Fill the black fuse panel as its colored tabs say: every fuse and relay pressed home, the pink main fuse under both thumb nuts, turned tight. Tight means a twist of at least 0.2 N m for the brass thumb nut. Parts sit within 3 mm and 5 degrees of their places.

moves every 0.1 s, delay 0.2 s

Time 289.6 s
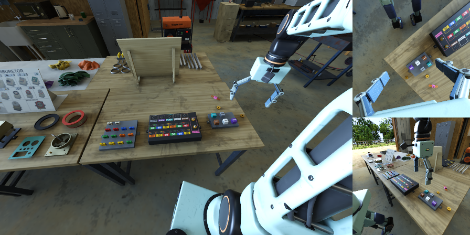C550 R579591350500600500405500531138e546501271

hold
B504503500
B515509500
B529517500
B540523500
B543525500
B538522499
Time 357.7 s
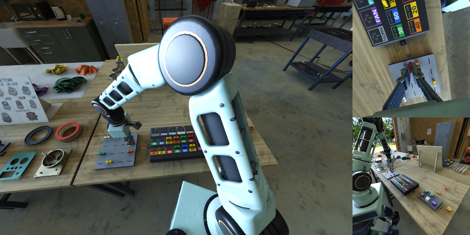C550 R441638325500600500509500400008e505519296

R551494496
R552495496
R553495496
R551495496
R544501497
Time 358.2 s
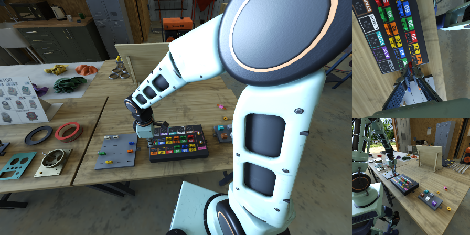C550 R469635323500600500509500400008e522508286

R535510498
R522515499
R509514499
R501510500
hold
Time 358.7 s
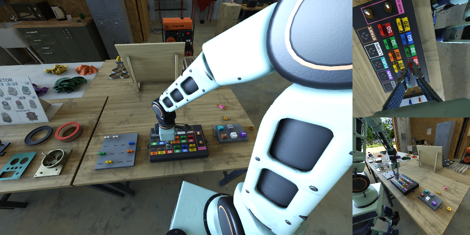C550 R488639321500600500509500400008e530504279

R500501500
R500500500
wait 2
R500502500
R500504500
R500508500
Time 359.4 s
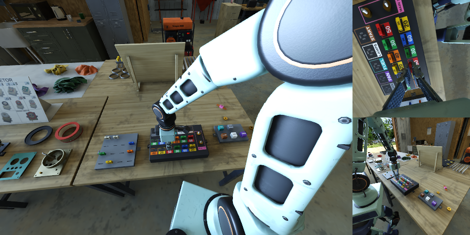C550 R488641321501600500509500400008e530505282

R500511500
R500511500
R500511500
R500511500
R501512500
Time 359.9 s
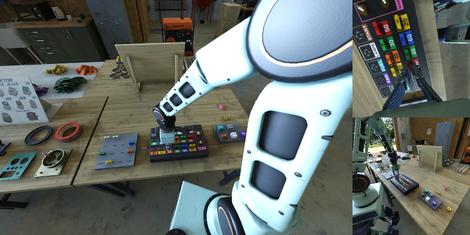C550 R488644322501600500509500400008e528506285

R501510500
R501511500
R501506500
R501500500
R501499500
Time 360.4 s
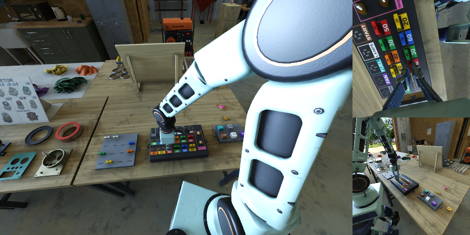C550 R488645322500600500509500400007e528506286

hold
hold
R500500500
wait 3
R500500500500500500514
hold
hold
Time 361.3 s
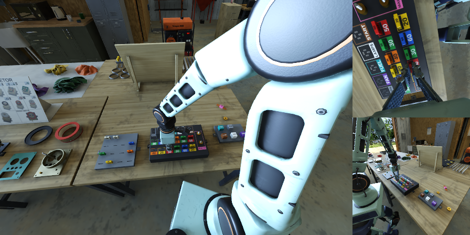C550 R488645321501600500509500400008e529506285

R500500500
R500496500
R500488500
R494480502
R480477504
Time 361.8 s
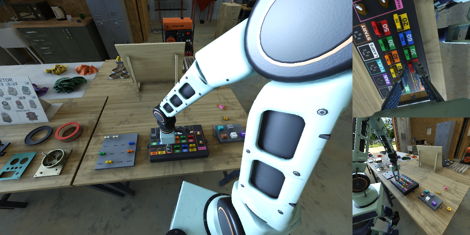C550 R488644321501600500509500400022e529506284

R465481507
R455494509
R450505510
R448509510
R449509509
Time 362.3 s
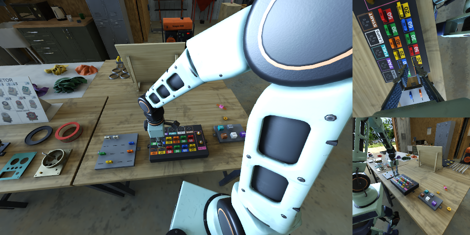C550 R475635324501600500509500400022e525506285

R450509509
R450510510
R450512510
R456515509
R469521506
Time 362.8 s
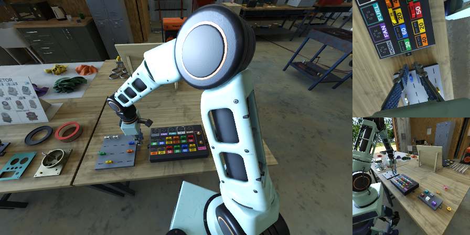C550 R447640330501600499510499400022e509519298

R482523503
R493519502
R499512501
R500505500
R500502500
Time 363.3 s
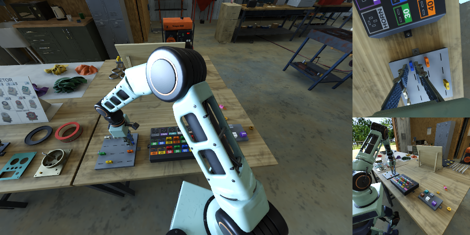C550 R432650332502600500510499400022e497530304

hold
hold
hold
R501500499500500500494
R501500498500499500478
hold
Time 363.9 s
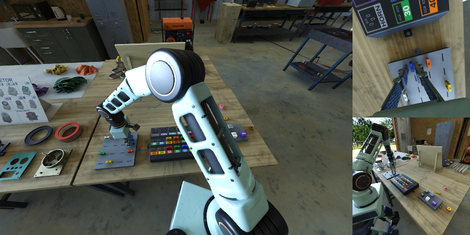C550 R432652333501600500510500400022e497531305

hold
hold
hold
hold
R500499500
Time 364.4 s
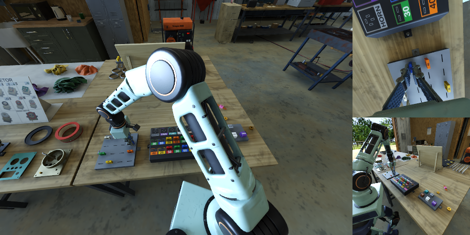C550 R432652332501600500510500401008e497530305

R500492500
R502483500
R512473500
R524468501
R537474503
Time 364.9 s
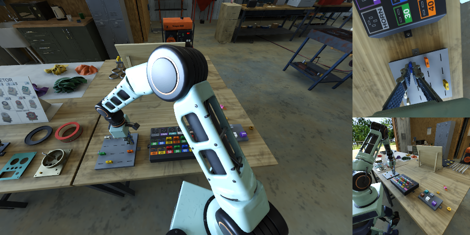C550 R432649332500600500510500401008e498528303

R545483503
R549489503
R551491502499501499500
R551493502
R548495503
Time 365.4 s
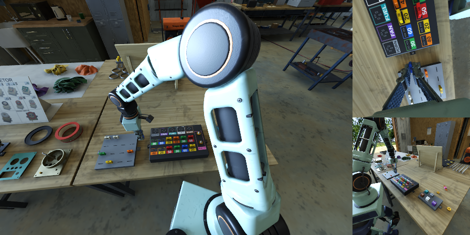C550 R453636333500600500510500401008e514516297

R539504503
R527513501
R514515501
R504512500
R500507500
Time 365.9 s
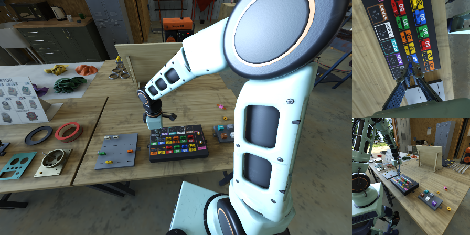C550 R474636334500600500510500400008e526510292

hold
hold
hold
hold
R500502500
R500504500
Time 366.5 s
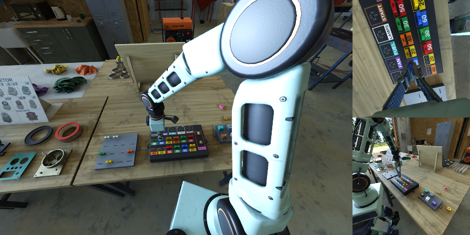C550 R477640334501600500510499400008e525511293

R500509500
R500512500
R500512500
R501512500500500500500
R501514500
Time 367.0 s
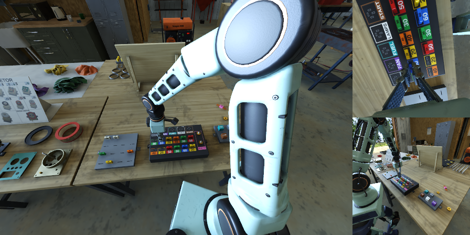C550 R476644334500600500510500400008e524512295

R501515500
R500506500
R501500500
R501499500
hold
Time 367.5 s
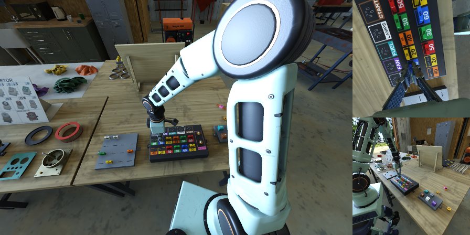C550 R476645334500600500510500400008e524513296

hold
R500500500
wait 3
R500500500500500500514
hold
hold
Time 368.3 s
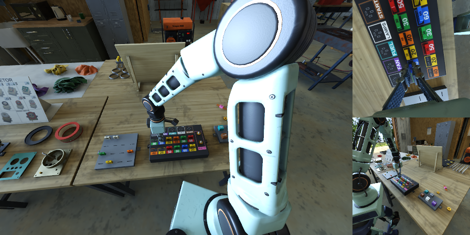C550 R476645334500600500510500400008e524513296

hold
R500496500
R500487500
R493481497
R477482490
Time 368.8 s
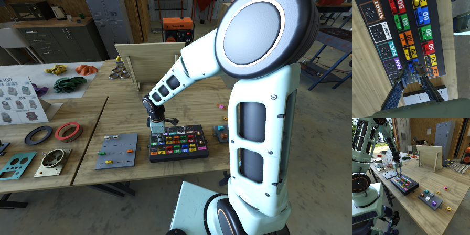C550 R477643334500600500510500400022e525512295

R462488483
R455497480
R451504478
R450507478
R451506478
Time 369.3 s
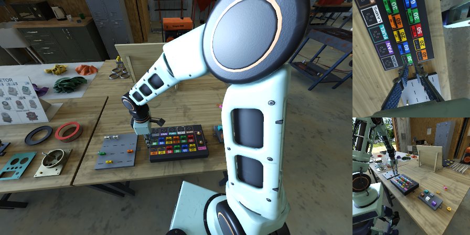C550 R462637328501600500510500400022e519511292

R451505478
R451506478
R451506478
R452506479
R452507479
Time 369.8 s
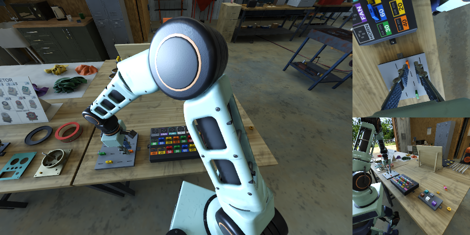C550 R433641315501600500510500400022e502519294

R457511481
R469519486
R482522492
R492519496
R498512499
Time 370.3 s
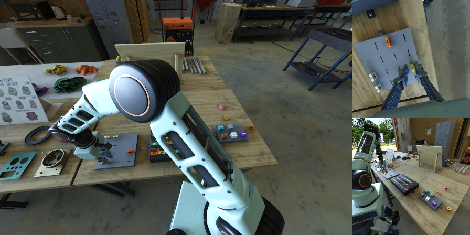C550 R411648305501600500510500400022e485530293

R501506501
hold
R500501500
hold
hold
hold
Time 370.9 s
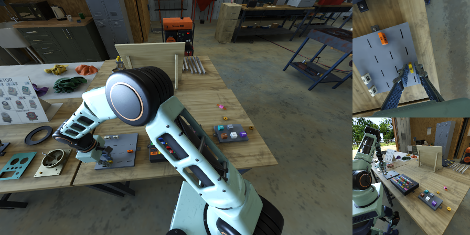C550 R410652305501600500510500400022e482534294

R500500500500499500478
hold
hold
hold
hold
hold
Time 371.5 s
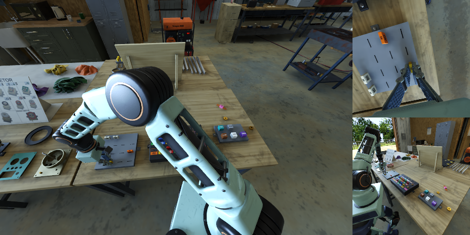C550 R410652305500600500511500401009e482534294

hold
hold
R500496500
R500488500
R506481501
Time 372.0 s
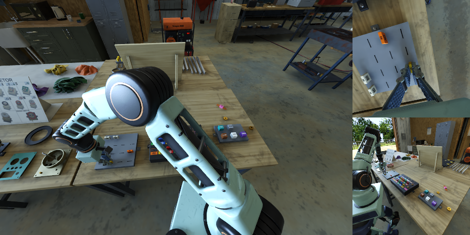C550 R410652305500600500511500401008e482534294

R520476505
R533476508
R544483510
R549490511
R549493512
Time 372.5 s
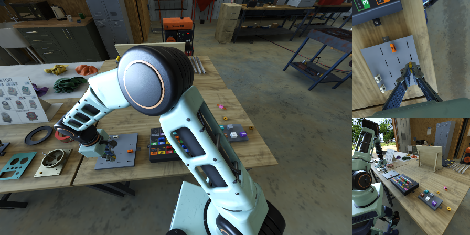C550 R418642307500600500511500401008e490525293

R550493512499501499500
R551492512
R550492512
R550493512500500499500
R550493511
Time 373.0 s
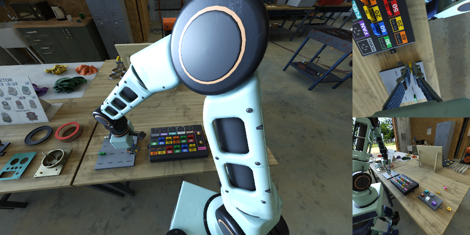C550 R445638313500600500510500400008e509513290

R550493511
R545498511
R535507509
R523514506
R511515503
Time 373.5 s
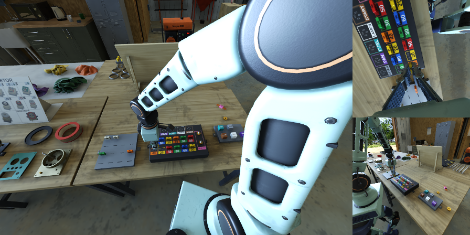C550 R473635320500600500509500400008e525505282

R503511500
R500505500
hold
R499500500
hold
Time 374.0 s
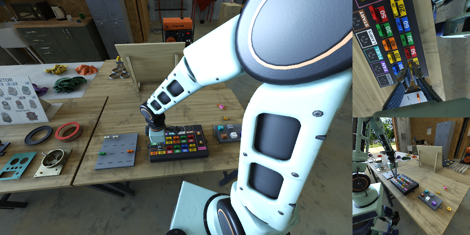C550 R478640320501600499510499400008e526506285

hold
hold
R500502500
R499505500
R499509500
R500511500
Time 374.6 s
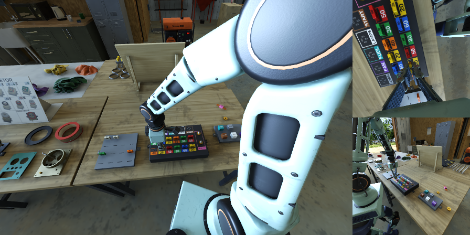C550 R478641320500600500509500400008e526507285

R501511500
R500510500
R500510500
R500511500
R500510500
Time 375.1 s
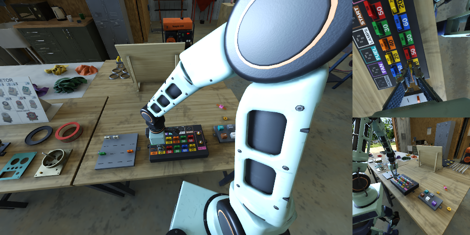C550 R477644321500600500509500400008e524508288

R500511500
R500505500
R500500500
R500499500
R500498500
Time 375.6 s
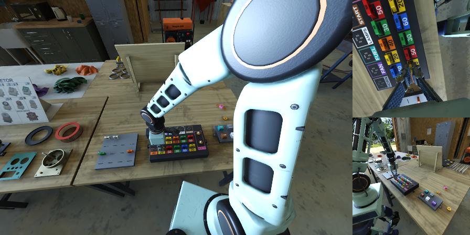C550 R477645321500600500510500400007e523509289

hold
hold
R500500500
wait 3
R500500500500500500514
hold
hold
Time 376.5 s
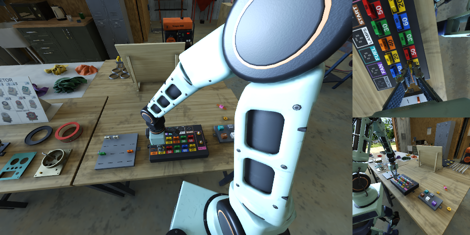C550 R478645320500600499509499400008e524508288

hold
hold
hold
R500497500
R500489500
R494482500
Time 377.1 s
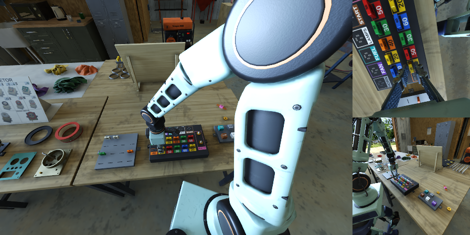C550 R478645320501600499509499400022e524508288

R478482500
R463488500
R454499499
R450507499
R449509499
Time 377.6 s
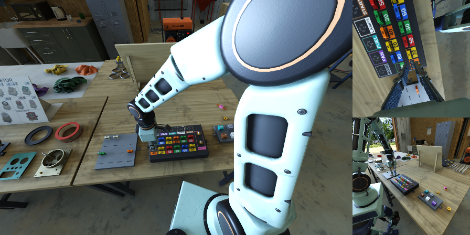C550 R469638320500600500510500400022e522508286

R451509499
R452511499
R458515500501499501500
R471521500
R484522500
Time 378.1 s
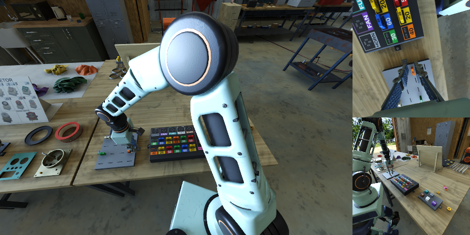C550 R439643320501600499510499400022e505518296

R494518500
R499511500
R501505500
R500502501
hold
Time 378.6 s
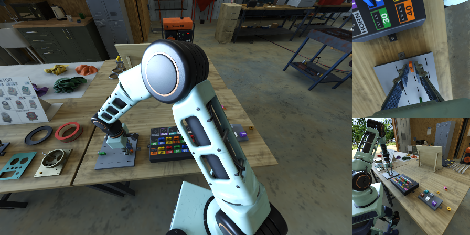C550 R433652320501600500510500401022e497526299

hold
hold
R500500500500500500478
hold
hold
hold
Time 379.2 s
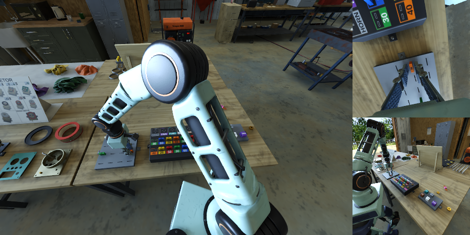C550 R433652320500600500511500401021e497526299

hold
hold
hold
hold
R500496500
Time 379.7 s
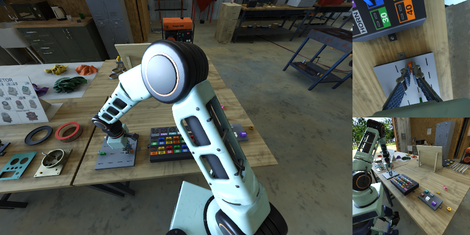C550 R433652320500600500510500401008e497526300

R500489500
R505479500
R516470500
R529468499
R540475499
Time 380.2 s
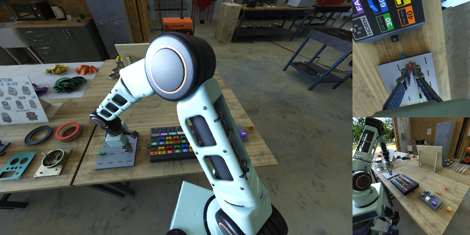C550 R435646320500600500510500401008e499523298

R547483499
R550488499
R547494499
R536505499499501499500
R525513500
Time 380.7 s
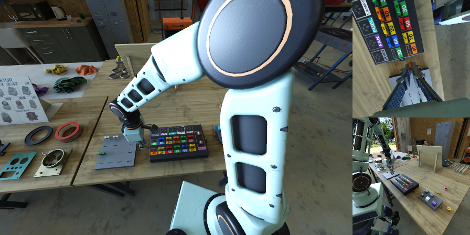C550 R456635320500600501510501401008e517510288

R511514500
R503511500
R500506499
R500502500
hold
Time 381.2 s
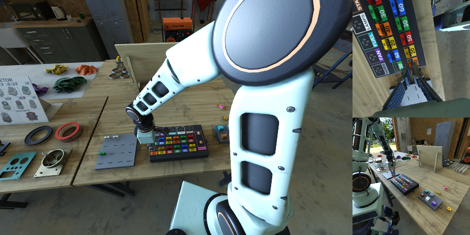C550 R467640319501600500510499400008e521509288

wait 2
R500502500
R501504501
R501508501
R500512500
R500511500
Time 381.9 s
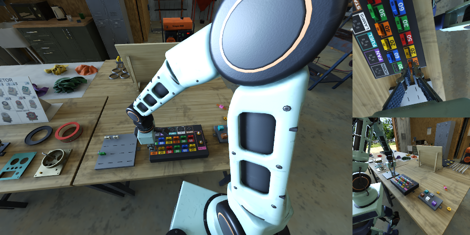C550 R467641319501600500510500400008e520509288

R501510500
R501511500
R500513500
R500513500
R501511500
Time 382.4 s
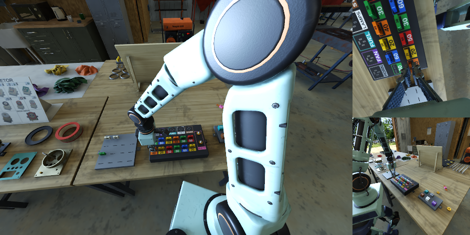C550 R467645320500600500510500400008e519511291

R501505500
R501500500
R501498500
hold
hold
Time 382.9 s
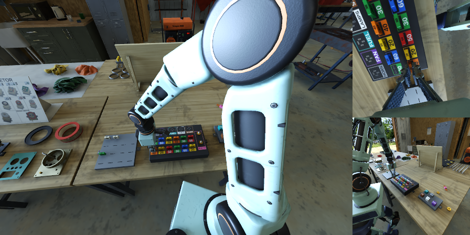C550 R467645319500600500510500400008e519510290

R500500500
hold
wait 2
R500500500500500500514
hold
hold
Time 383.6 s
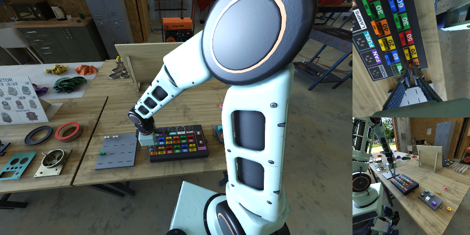C550 R467645319500600500510500400008e519511291

hold
R500496500
R500487500
R493481500
R476482499
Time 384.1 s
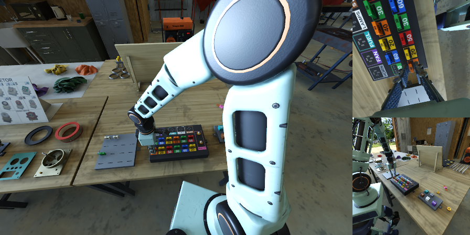C550 R467644319501600500509500400022e519510290

R460488498
R451497497
R448503497
R447506497
R447507497
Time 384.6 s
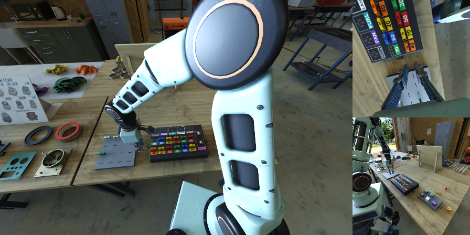C550 R449637319501600500510500400022e514512290

R447506497
R448506498
R448506498
R447507498
R448508497
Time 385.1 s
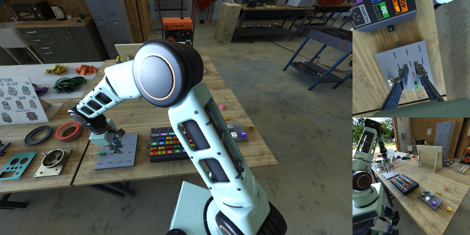C550 R421641317501600499510499400022e494525297

R455511498
R466518498
R480522499
R492519500
R498512501
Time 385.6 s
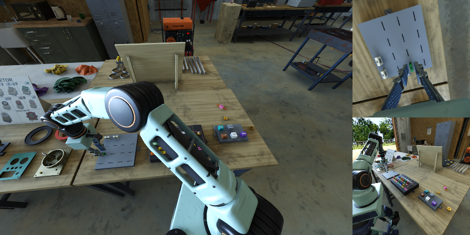C550 R397648316502600499510499400022e476543297

R500505501
R500502500
hold
hold
hold
